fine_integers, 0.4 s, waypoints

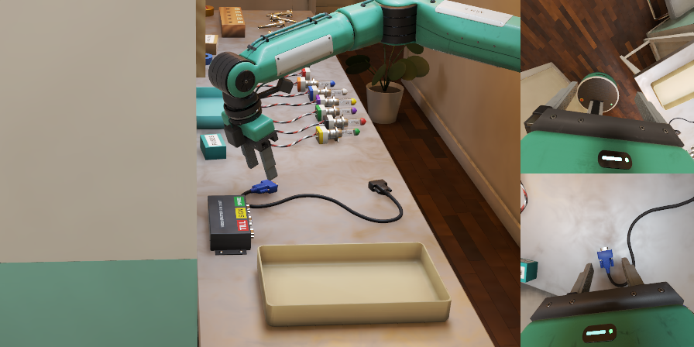R 370 -755 57, -31 9 -95, 26 96 1, 54. L 577 -30 276, 0 0 -100, 0 -100 0, 110. Camera 1548 209 751, -70 -58 -42, -64 76 3
37030,-75515,5680,-3720,-27919,-720,5434,57689,-3024,27563,-31392,5,27,11000

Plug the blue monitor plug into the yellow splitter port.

35332,-75431,1238,-3720,-27938,-648,5434,57685,-2949,27568,-31405,2,16,11000
